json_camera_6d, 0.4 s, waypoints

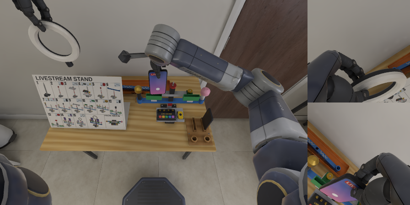R 17 -116 554, 11 53 84, -8 -84 54, 3, tips 15 37 124, 24 55 125, 6 55 126, -10 43 56, -22 42 51. L -362 -258 453, 0 57 82, 1 82 -57, 16, tips 16 -30 125, 24 -61 126, 7 -62 125, -10 -43 56, -22 -42 51. Base. Head 0 55. Camera 804, 0 -57 -82
{"right": {"position": [0.017, -0.116, 0.554], "rotation": [-0.991, 0.128, 0.047, -0.083, -0.838, 0.539], "gripper": 0.003, "thumb": [0.015, 0.037, 0.124], "index": [0.024, 0.055, 0.125], "middle": [0.006, 0.055, 0.126], "ring": [-0.010, 0.043, 0.056], "little": [-0.022, 0.042, 0.051]}, "left": {"position": [-0.362, -0.258, 0.453], "rotation": [1.000, -0.006, 0.008, 0.010, 0.823, -0.568], "gripper": 0.016, "thumb": [0.016, -0.030, 0.125], "index": [0.024, -0.061, 0.126], "middle": [0.007, -0.062, 0.125], "ring": [-0.010, -0.043, 0.056], "little": [-0.022, -0.042, 0.051]}, "base": [0.000, 0.000, 0.000], "head": [-0.001, 0.963]}

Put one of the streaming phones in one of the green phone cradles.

{"right": {"position": [0.003, -0.128, 0.603], "rotation": [-0.994, 0.049, 0.100, 0.012, -0.845, 0.535], "gripper": 0.000, "thumb": [0.024, 0.090, 0.087], "index": [0.017, 0.027, 0.109], "middle": [0.004, 0.027, 0.107], "ring": [-0.010, 0.042, 0.056], "little": [-0.021, 0.041, 0.051]}, "left": {"position": [-0.362, -0.258, 0.453], "rotation": [1.000, 0.000, 0.001, 0.001, 0.822, -0.569], "gripper": 0.002, "thumb": [0.021, -0.059, 0.113], "index": [0.020, -0.040, 0.117], "middle": [0.006, -0.054, 0.122], "ring": [-0.010, -0.043, 0.056], "little": [-0.021, -0.041, 0.052]}, "base": [0.000, 0.000, -0.001], "head": [-0.001, 0.963]}
